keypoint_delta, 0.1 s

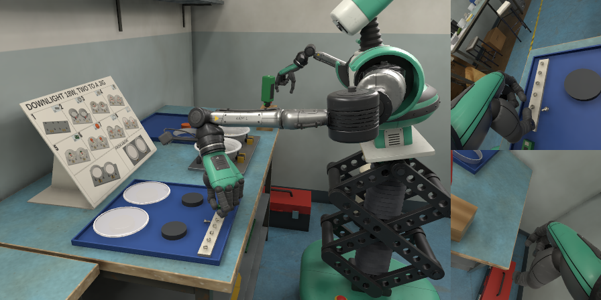R 293 330 1676, 0 100 1, -92 -1 40, 35, tips 15 13 125, 15 81 125, 6 43 74, -10 40 66, -22 39 59. L -16 416 672, 0 100 0, -44 1 90, 5, tips 17 -33 106, 18 -62 108, 6 -43 74, -10 -40 66, -22 -39 60. Base. Camera 1229, 0 36 93, 100 0 0

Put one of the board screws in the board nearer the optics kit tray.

R500500500504500498496500502t501499500i501499500m500500500r500501499l500500500 L500500498498500504502500496t500500500i500500500m500500499r500500500l500500500
